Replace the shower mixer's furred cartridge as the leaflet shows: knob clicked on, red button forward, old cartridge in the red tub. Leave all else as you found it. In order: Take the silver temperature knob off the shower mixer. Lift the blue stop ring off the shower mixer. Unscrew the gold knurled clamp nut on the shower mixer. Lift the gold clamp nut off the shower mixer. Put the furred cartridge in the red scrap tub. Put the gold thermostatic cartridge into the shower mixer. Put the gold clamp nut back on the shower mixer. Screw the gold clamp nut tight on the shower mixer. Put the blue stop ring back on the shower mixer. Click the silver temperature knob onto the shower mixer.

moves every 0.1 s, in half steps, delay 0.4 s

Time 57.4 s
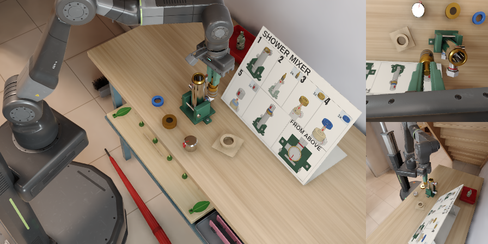C554 R522786497500600500427500569011e431709499

R494504506
hold
hold
R498508500
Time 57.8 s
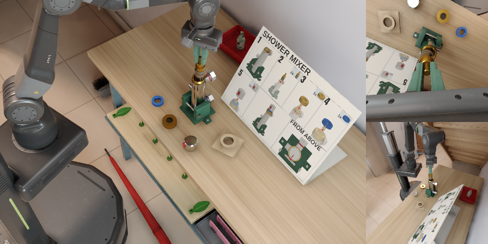C554 R514781509499600499408500540011e423706503

R498518500
R496526500
R496532500
R498534500
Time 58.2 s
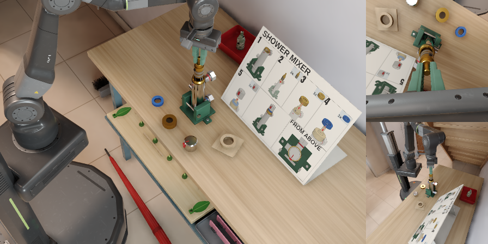C554 R513783510499600500408499539011e423706503

R498530500
R496524500
R496520500
R496510500
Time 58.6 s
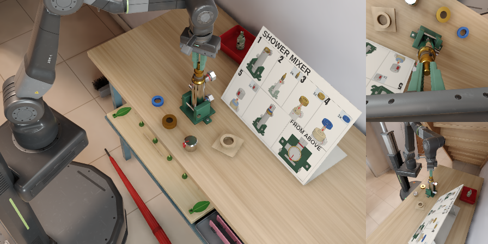C554 R513789510499600500408499539011e424706503

R498502500
hold
hold
R498498500
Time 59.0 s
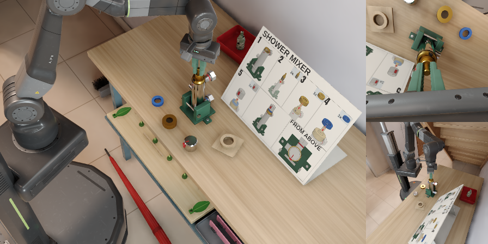C554 R513794510499600500408499539011e426707503

hold
hold
hold
R498498500500500500510
R498498500500500500509
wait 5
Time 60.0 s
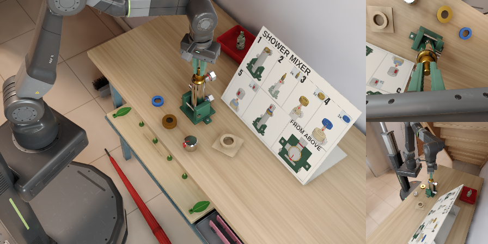C554 R513794510499600500408499539015e426707503

hold
R495494484500504498540
R492494466500512498540
R479514447500522500540
R465542438500528500540
R451562445500530500532
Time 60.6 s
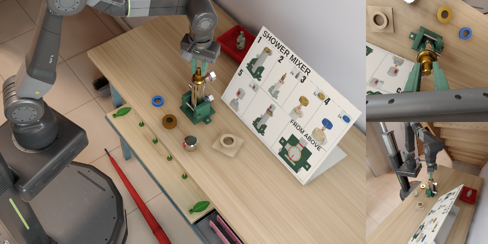C554 R513794510499600500408499540020e426707503

R440574461500530500500
R437582481498528500500
R436586497498524500500
R443588509500518500500
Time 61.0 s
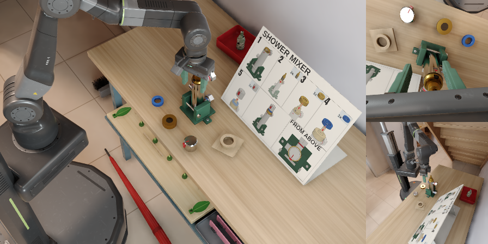C554 R508801498500600500417499555060e423705499

R455586514500514500500
R471574511500508500500
R484554505500504498500
R492528502
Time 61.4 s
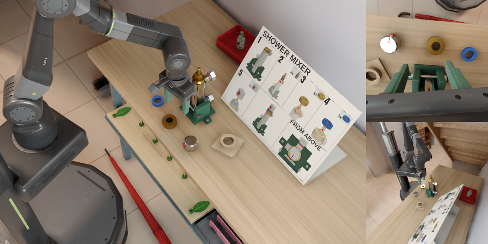C554 R495819494500600500429500571064e421704498

R496506502500500500500
hold
hold
R498512500
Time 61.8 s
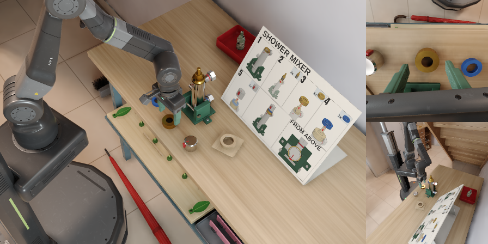C554 R489834496500600500434500575064e426707500

R498524500
R500528500
R500526500
R498520500
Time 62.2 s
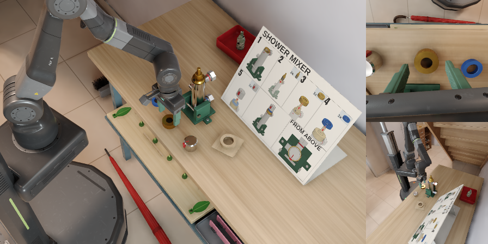C554 R489835496500600500434500575064e427707500

R498514500
hold
hold
hold
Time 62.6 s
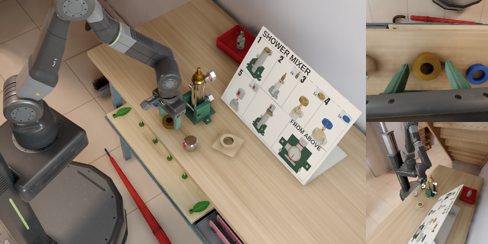C554 R489841496500600500434500575064e431710501

R498498500500500500473
hold
hold
hold
hold
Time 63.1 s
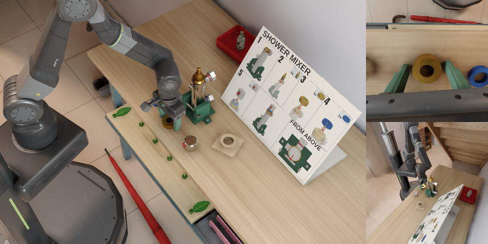C554 R490842496500600500434500575064e433711502

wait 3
R496474502500492500500
R494448502500478500500
R490422503500454500500
R488408507500434500500
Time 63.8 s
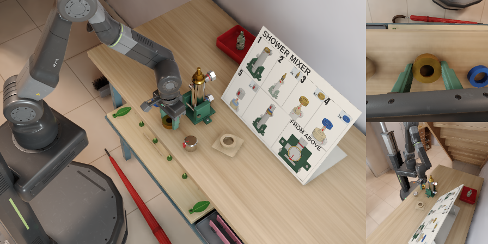C554 R490842496500600500434500575048e433711501

R489404511500424500500
R495408514500420500500
R503412514500418500500
R511416517500418500500
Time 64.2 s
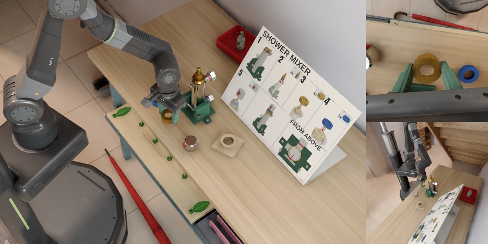C554 R489832497500600500420500561048e425706500

R521418519500418500500
R529420520500418500500
R541424520500418500500
R553430523500418500500
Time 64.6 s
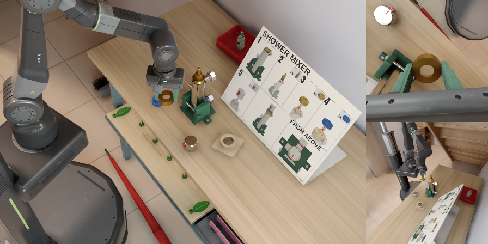C554 R488812499500600500400500504048e411700498

R567438526500420500500
R575450526500428500500
R565482521500450500500
R545510514500474498500
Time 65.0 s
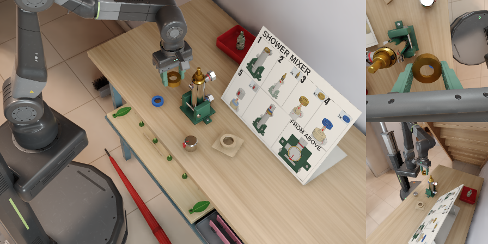C554 R495794504500600500417500444048e409700499

R522512507500490498500
hold
hold
hold
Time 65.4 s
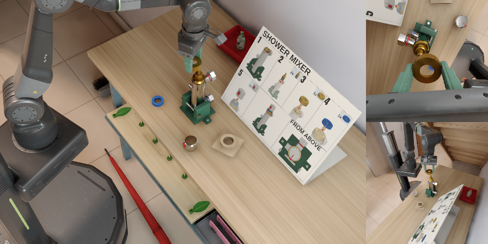C554 R510784509499600500456499410048e420704502

hold
hold
R498516500
R498534500
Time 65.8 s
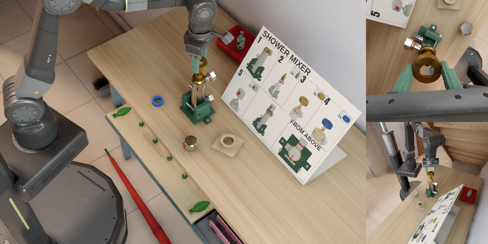C554 R513786510500600500460500408048e423706503

R498542500
R496540500
R496532500
R496524500
R496520500
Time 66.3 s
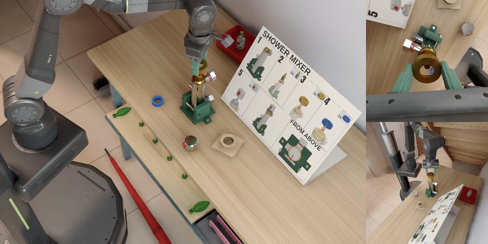C554 R513790510500600500460500408048e424706503

R498514500
R498508500
hold
hold
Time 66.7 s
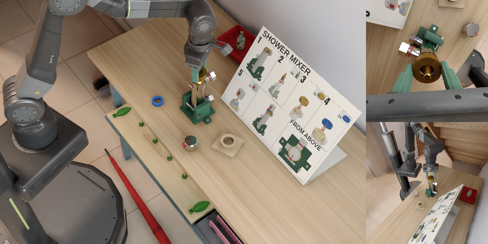C554 R513798510500600500460500408048e426707504

R500500500500550500500
R500500500500600500500
R500500500500616500500
R500500500500616500500
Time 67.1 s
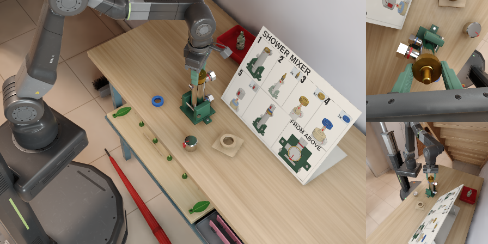C554 R513800510500600500460500408048e427708504

R498500500500618500500
R498500500500618500500
R498500500500618500500
R498500500500616500500
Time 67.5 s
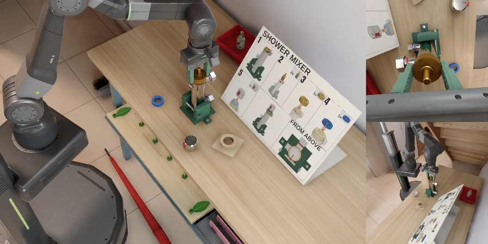C554 R513800510500600500410500456048e427708504

R498500500500616500500
R498500500500616500500
R498500500500616500500
R498500500500616500500
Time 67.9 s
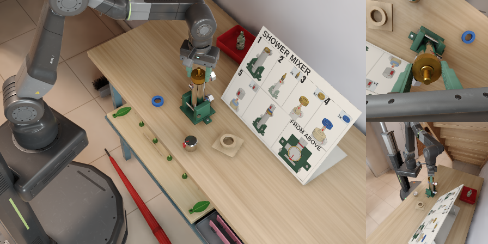C554 R513800510500600500410500544048e427708504

R498500500500618500500
R498500500500618500500
R498500500500616500500
R498500500500616500500
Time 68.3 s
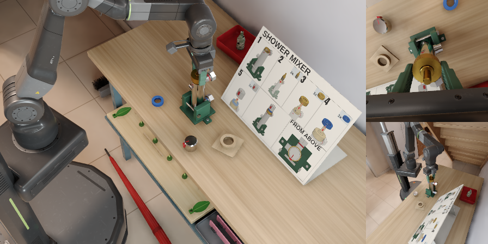C554 R513800510500600500478500597048e427708504

R498500500500616500500
R498500502500616500500
R498500502500616500500
R498500502500616500500
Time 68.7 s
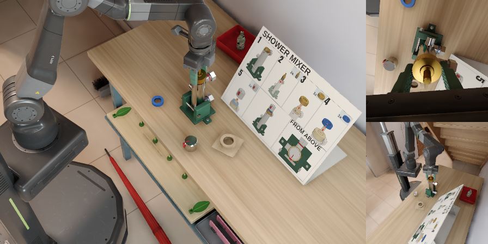C554 R513800510500600500562500578048e427708504

R498500502500616500500
R498500502500608500500
R498500502500568500500
hold
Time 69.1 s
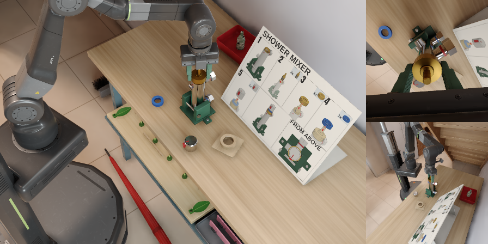C554 R513800510500600500600500500048e427708504

hold
hold
R500500502500500500510
hold
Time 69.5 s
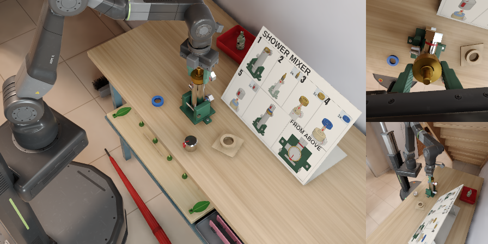C554 R513800510500600500580500441048e427708504

hold
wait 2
R496498500
hold
hold
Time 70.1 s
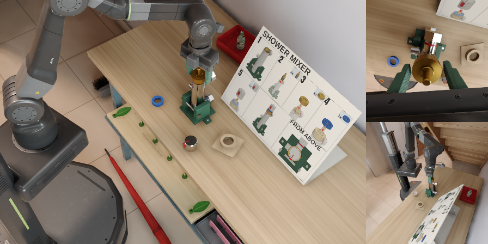C554 R513800510500600500580500440058e427708504

R498498500500450500500
R498498500500400500500
R496498500500384500500
R496498500500384500500
R498498500500384500500
R498498500500384500500
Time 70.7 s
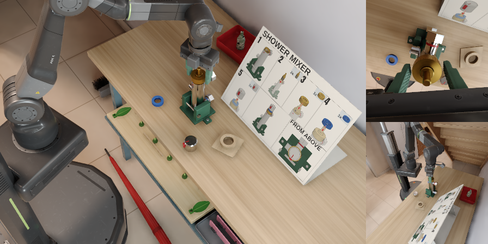C554 R513800510500600500589500454058e427708504

R498498500500384500500
R496498500500384500500
R496500500500384500500
R498500500500384500500
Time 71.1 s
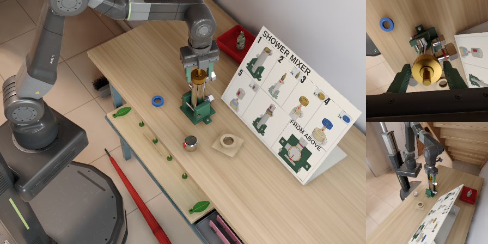C554 R513800510500600500592500540058e427708504

R498498498500384500500
R498498498500384500500
R496498500500384500500
R496498502500384500500
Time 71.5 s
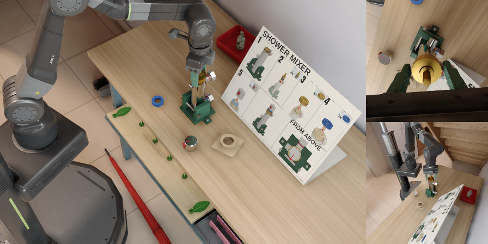C554 R513800510500600500526500597058e427708504

R498498500500384500500
R498498500500384498500
R498498500500384498500
R498498500500382500500
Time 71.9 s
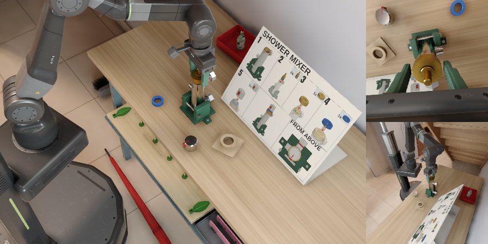C554 R513801510500600500441500580058e427708504

R498498500500382500500
R498498500500384498500
R496498500500384498500
R496498500500392500500
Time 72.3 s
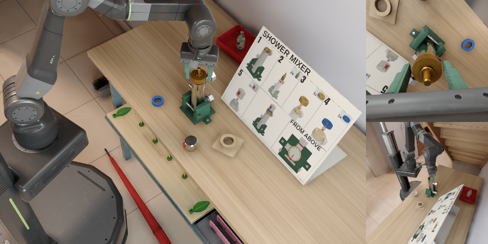C554 R513800510500600500400500504058e427708504

R498498500500434500500
hold
hold
R496498500500500500500
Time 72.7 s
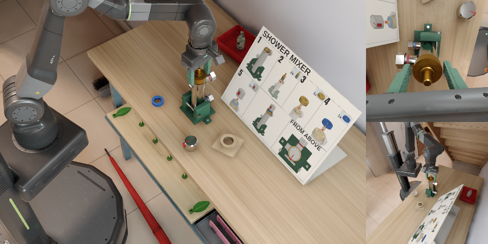C554 R513800510500600500435500424058e427708504

hold
R498498500500500500480
hold
hold
hold
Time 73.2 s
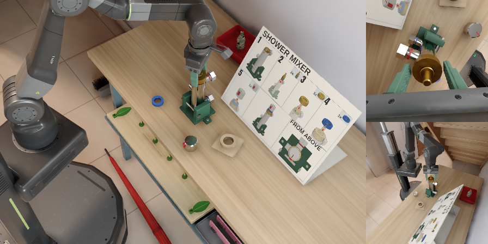C554 R513800510500600500460500408058e427708504

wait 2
R498500500500550498500
R498500500500600498500
R498500500500614500500
R498500500500616500500
